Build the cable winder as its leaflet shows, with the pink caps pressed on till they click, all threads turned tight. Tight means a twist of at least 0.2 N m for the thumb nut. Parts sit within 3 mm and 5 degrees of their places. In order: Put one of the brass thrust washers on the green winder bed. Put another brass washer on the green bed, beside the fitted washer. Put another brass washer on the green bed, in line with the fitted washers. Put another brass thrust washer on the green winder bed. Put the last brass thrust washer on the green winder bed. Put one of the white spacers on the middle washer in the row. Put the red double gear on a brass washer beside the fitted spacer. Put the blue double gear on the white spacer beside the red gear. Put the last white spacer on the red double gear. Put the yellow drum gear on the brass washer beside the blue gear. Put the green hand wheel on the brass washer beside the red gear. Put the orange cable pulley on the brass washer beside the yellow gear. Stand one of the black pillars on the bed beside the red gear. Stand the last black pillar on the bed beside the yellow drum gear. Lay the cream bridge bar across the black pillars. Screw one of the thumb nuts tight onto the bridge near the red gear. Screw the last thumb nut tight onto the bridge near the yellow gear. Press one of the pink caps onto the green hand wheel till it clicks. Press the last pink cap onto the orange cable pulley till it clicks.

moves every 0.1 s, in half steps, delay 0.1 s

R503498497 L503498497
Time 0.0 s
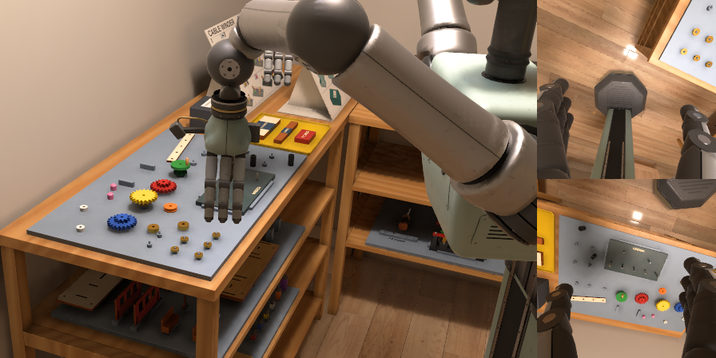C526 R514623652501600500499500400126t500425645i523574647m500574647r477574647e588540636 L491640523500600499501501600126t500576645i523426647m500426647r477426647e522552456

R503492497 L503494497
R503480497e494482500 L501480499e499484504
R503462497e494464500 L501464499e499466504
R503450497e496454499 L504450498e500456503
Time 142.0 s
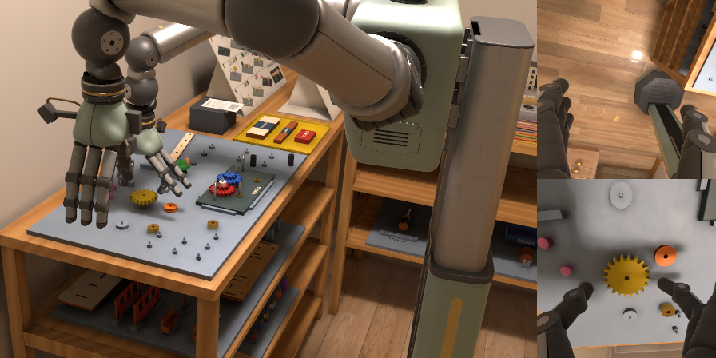C526 R440686616501600500594499467077t500451645i523602630m500545646r477602630e495584654 L448621483500600499522501598126t500576645i523426647m500426647r477426647e505542437

Rr500501499
hold
R504502500
R506506501
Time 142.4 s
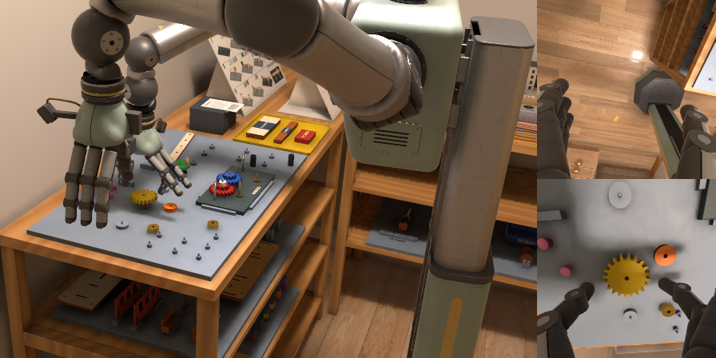C526 R440686616502600500594498466077t500452645i523603629m500546647r477603629e495584654 L448621483500600500522501598126t500576645i523426647m500426647r477426647e505542437

R505516503
R503524502
R503522502
R502512501
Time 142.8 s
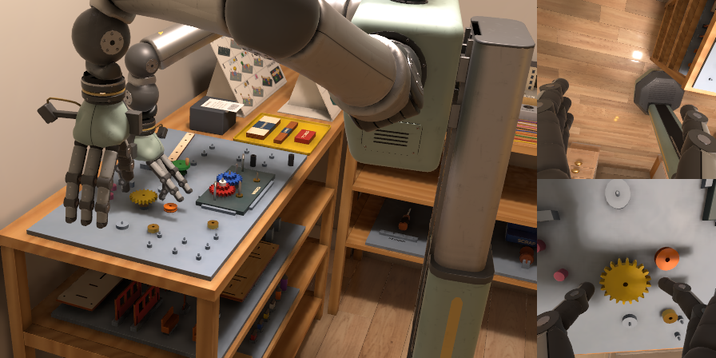C526 R440690616502600500594498466077t500452645i523603629m500546647r477603629e495587654 L448621483500600499522501598126t500576645i523426647m500426647r477426647e505542437

R502506501
hold
hold
R503498502
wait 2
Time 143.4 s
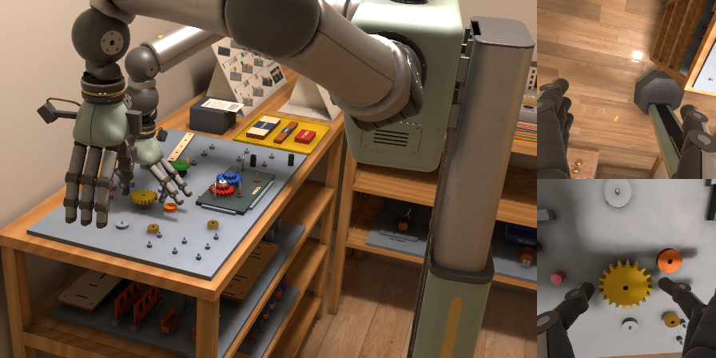C526 R440691616502600500594498466077t500452645i523603629m500546647r477603629e495587653 L448621483500600499522501598126t500576645i523426647m500426647r477426647e505542437

hold
R502498504
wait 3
R504498500t500503500m500497500
R503498499t500506500m500493500
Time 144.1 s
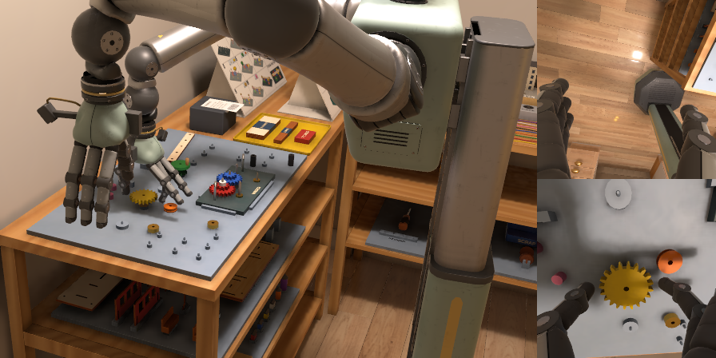C526 R440691616502600500594498466076t500452645i523603629m500546647r477603629e495587654 L448621483500600499522501598126t500576645i523426647m500426647r477426647e505542437

R503498499t500509500m500490500
Rt500510500m500495500
Rt500504500m500495500
Rt500504500m500496500
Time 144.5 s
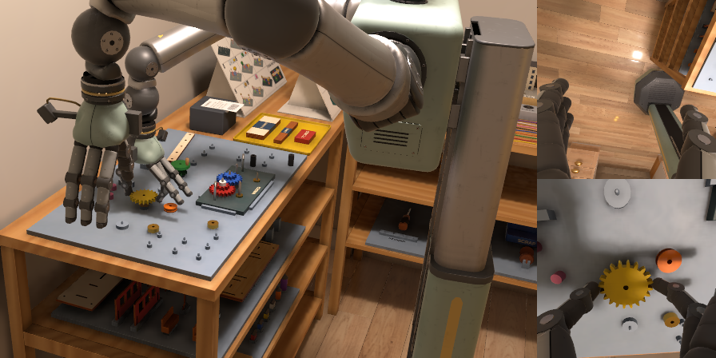C526 R440691616501600500594498466061t500460645i523603629m500538647r477603629e495587653 L448621483500600499522501598126t500576645i523426647m500426647r477426647e505542437

Ri500499501m500494499r500499501
Rt500510498i500496504m500485497r500495505
Rt500516497i500494505m500476494r500494505
Rt500517497i500494505m500475495r500494505
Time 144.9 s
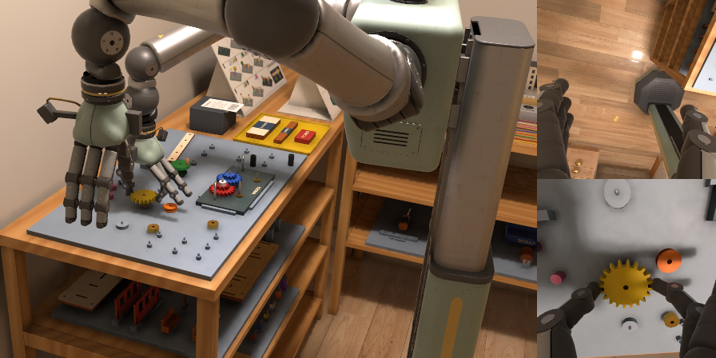C526 R440691616502600500594498466058t500461645i523601631m500536646r477601631e495587654 L448621483500600499522501598126t500576645i523426647m500426647r477426647e505542437

Rt500518497i500492506m500474494r500494505
Ri500494504m500475494r500494505
Rr500493505
Ri500499500r500494504
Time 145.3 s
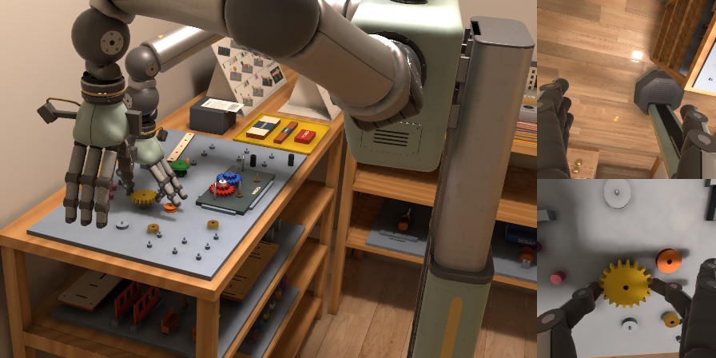C526 R440691616502600500594498466056t500461645i523588640m500535646r477594636e495587654 L448621483500600499522501598126t500576645i523426647m500426647r477426647e505542437

hold
Ri500503498r500496503
R502492501r500495503
R502484501
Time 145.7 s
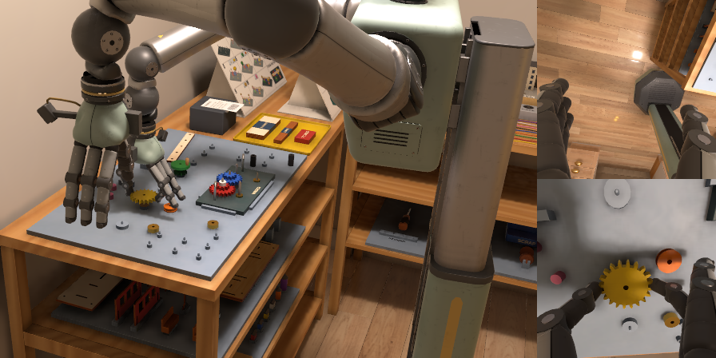C526 R440691616502600500594498466056t500461645i523585643m500535646r477588641e495587654 L448621483500600499522501598126t500576645i523426647m500426647r477426647e505542437

R503464502r500499500
R505444503r500499500e500462507
R512434507500502500500r500498501e506454513
R522436515500504500500r500496502e513448521
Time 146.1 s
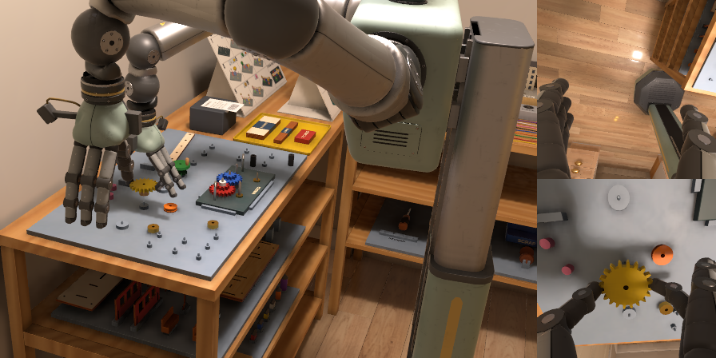C526 R440682616501600500594499466056t500461645i523585642m500535646r477585642e496582655 L448621483500600499522501598126t500576645i523426647m500426647r477426647e505543437

R540454530500506500500e525456540
R559474546498510499500
R574492559498512499500r500497501
R584496567500514500500
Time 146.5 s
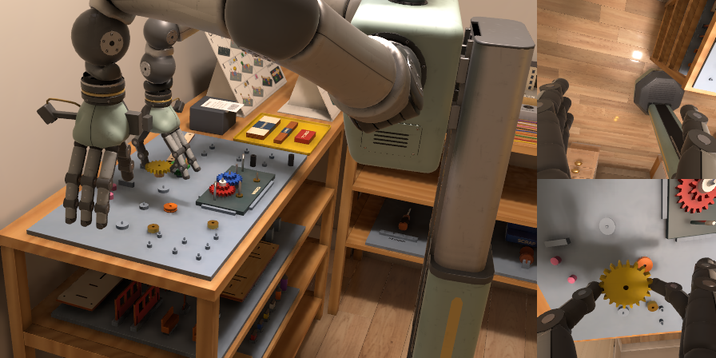C526 R452674625501600499591499459056t500461645i523585642m500535646r477581644e505574669 L448621483500600500522501598126t500576645i523426647m500426647r477426647e505543437

R590500568500516500500
R590500568500516500500r500498501
R590500568500514500500
R590498568499514497500e584498562
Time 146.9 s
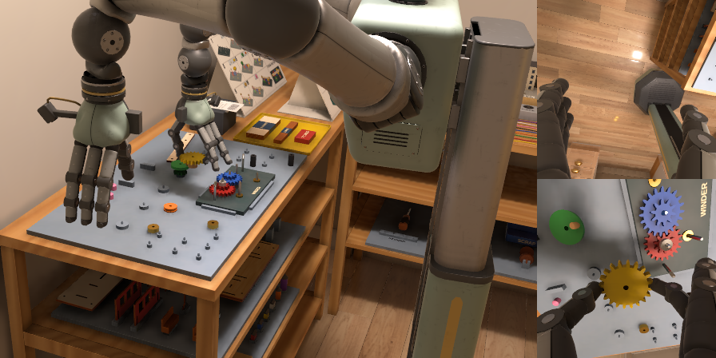C526 R471674640500600499586500449056t500461645i523585642m500535646r477578645e522574686 L448621483500600500522501598126t500576645i523426647m500426647r477426647e505543437

R588500567499514497500e586500555
R583502564500514500500e589506549
R570512554500512500500
R552518542500510500500
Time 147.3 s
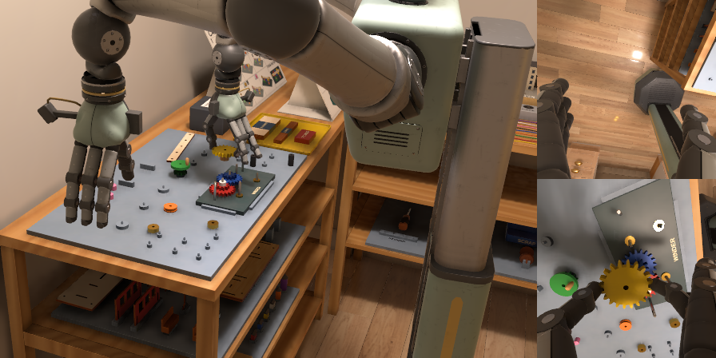C526 R487675652500600499581499441056t500461645i523586642m500535646r477578645e537575695 L448621483500600499522501598126t500576645i523426647m500426647r477426647e505543437

R533520523
R517514510501502498500
hold
hold
